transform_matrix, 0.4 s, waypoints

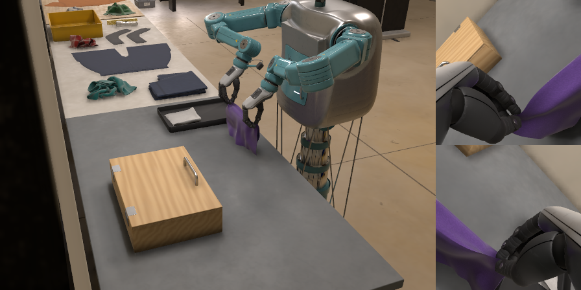R 351 -98 985, -12 0 -99, 99 0 -12, 0, tips 15 44 123, 21 56 125, 4 54 124. L 351 124 986, -12 0 -99, -99 0 12, 0, tips 15 -43 122, 21 -55 124, 4 -54 124. Base. Camera 1010 1498 1736, -31 -82 -48, -94 35 0
right matrix: 0.001 0.993 -0.122 0.351 1.000 -0.001 0.000 -0.098 0.000 -0.122 -0.993 0.985; gripper: 0.000; thumb: 0.015 0.044 0.123; index: 0.021 0.056 0.125; middle: 0.004 0.054 0.124
left matrix: -0.003 -0.993 -0.122 0.351 -1.000 0.003 0.001 0.124 -0.001 0.122 -0.993 0.986; gripper: 0.000; thumb: 0.015 -0.043 0.122; index: 0.021 -0.055 0.124; middle: 0.004 -0.054 0.124
base: 0.000 0.000 0.000

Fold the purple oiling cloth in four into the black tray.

right matrix: 0.001 0.988 -0.153 0.365 1.000 -0.001 -0.001 -0.099 -0.001 -0.153 -0.988 0.973; thumb: 0.017 0.057 0.117; index: 0.020 0.047 0.121; middle: 0.004 0.052 0.122
left matrix: -0.002 -0.987 -0.160 0.365 -1.000 0.002 0.000 0.125 0.001 0.160 -0.987 0.973; thumb: 0.017 -0.055 0.118; index: 0.020 -0.047 0.121; middle: 0.004 -0.051 0.122
base: 0.000 -0.001 0.000
